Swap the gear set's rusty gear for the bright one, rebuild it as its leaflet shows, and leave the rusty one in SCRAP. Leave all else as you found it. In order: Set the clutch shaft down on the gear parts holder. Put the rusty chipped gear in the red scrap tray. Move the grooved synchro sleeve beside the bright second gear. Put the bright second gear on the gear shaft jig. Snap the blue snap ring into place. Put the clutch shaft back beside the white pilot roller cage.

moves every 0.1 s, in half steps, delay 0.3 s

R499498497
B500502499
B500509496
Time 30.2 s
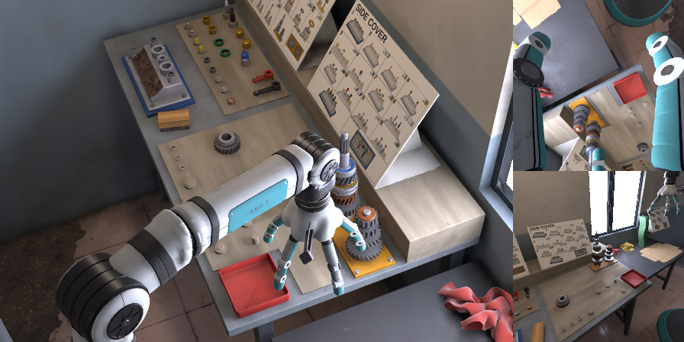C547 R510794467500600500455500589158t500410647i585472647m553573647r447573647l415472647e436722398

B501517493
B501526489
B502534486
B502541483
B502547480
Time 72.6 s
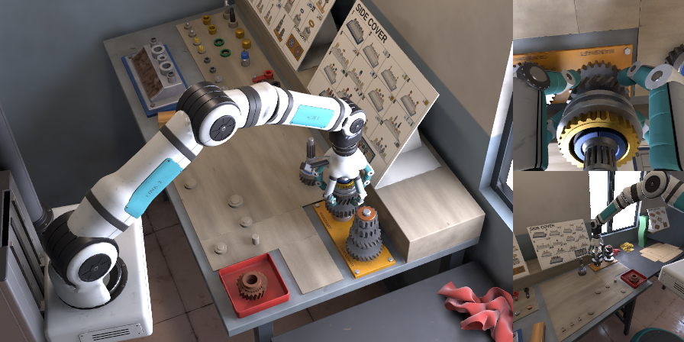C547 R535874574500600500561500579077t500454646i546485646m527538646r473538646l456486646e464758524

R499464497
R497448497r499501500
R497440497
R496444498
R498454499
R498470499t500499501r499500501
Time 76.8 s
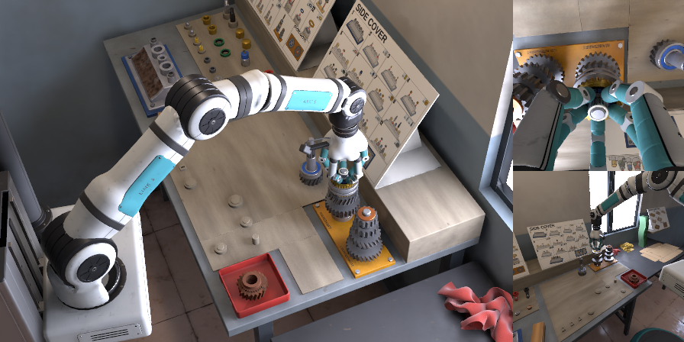C547 R535859574500600501561499579024t500479647i519493646m512516646r488515646l480493647e460751522

R497512497t500493500i507500502m504507501r496509502l494499500
R498498495t500488500i512498502m507511501r493513502l490498499
R497474497i514497502m509512501r492514502l491498500
R496448498t500492501r493510501l494498500
R491440507t500499500i503499500m501501500r498501500l498499501
R485450520t500502500i498500499m498498500r501497499l501500500
R473468543m498497500r502496499l501500500
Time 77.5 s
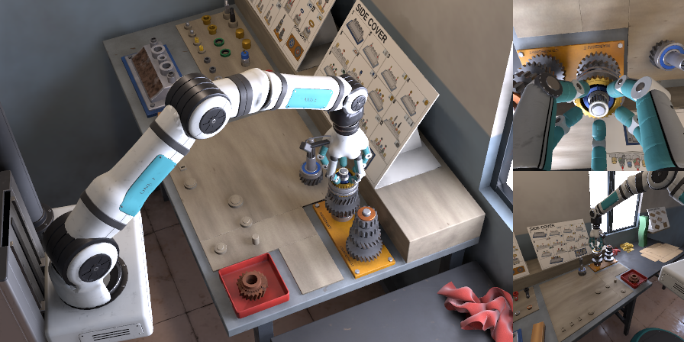C547 R535856574500600500561500579048t500469646i530491647m518526647r482527647l471491646e460750521

R463478567
R454488583
R452494588i499500500
R453502580
R459508572
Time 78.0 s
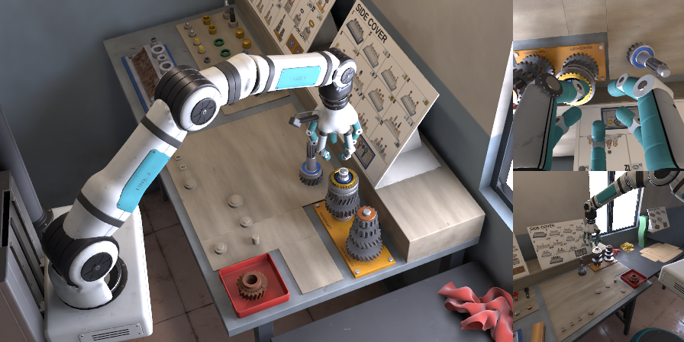C547 R529846586500600500561500579045t500470646i530491647m518525647r482525646l471491646e455747524

R468514556
R476518540
R487518521
R493514506
R496506500
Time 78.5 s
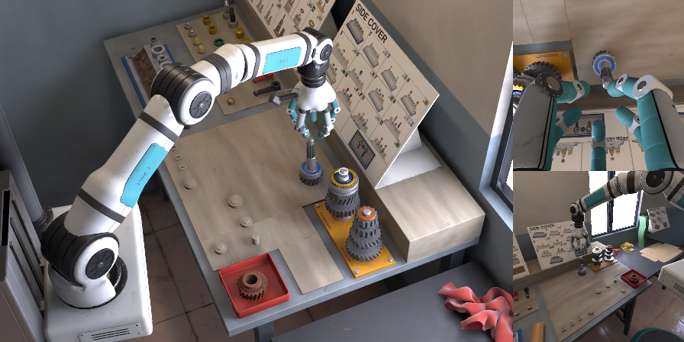C547 R518849606500600500561500579045t500470646i529491647m518525647r482525646l471491646e452754534

hold
R499498497
hold
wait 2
R499506497t500503500i496501500m498497500r502498500l503501500
R499518497t500504500m497496500r502496500l504501500
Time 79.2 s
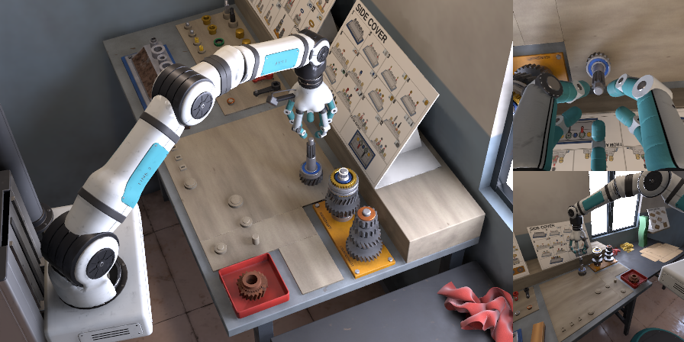C547 R517851608500600500561500579045t500470646i529491647m518525647r482525646l471491646e452756536

R499538497t500501500i499500500m499499500r501499500l501500500
R499556497t500506498i491503496m495492496r505493497l508502497
R499570497t500501500i499500500m499499500r501499500l501500500
R499574497t500502499i496501499m498496499r502497499l504501499
R497568497t500506497i491503496m494492496r505493496l509503496
R497558497t500499501i502499501m501502501r499501501l499500501
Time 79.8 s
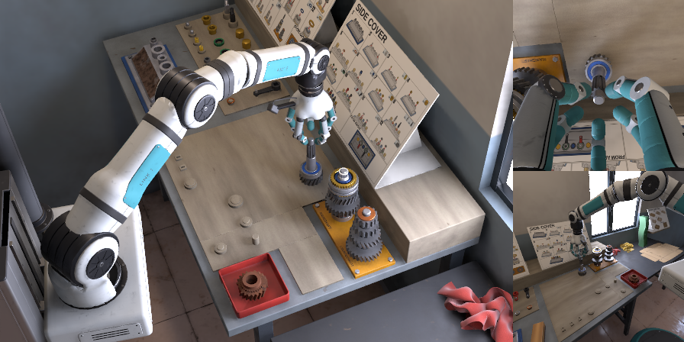C547 R517860608500600500561500579037t500473646i525492646m515521646r484522646l475492646e453760538

R498546499l496499502
R499534497i507498503m504506503
R499522497
R499514497i501500500m501501500
R498506499
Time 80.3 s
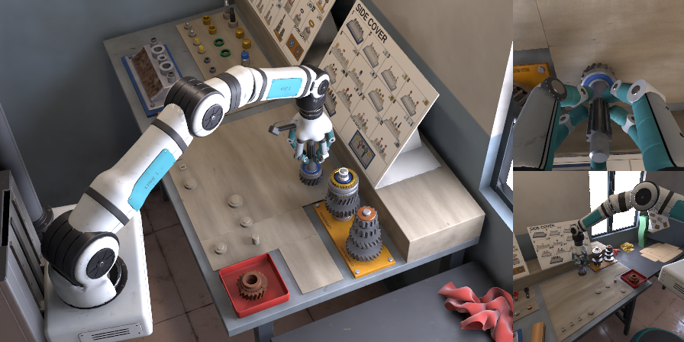C547 R517878608500600500561500579031t500476646i522493645m513519646r486519645l478493645e456769541

hold
hold
hold
Rt500504500i497501500m498497500r502498500l503501500
Rt500505500i496501500m497496500r503496500l505501500
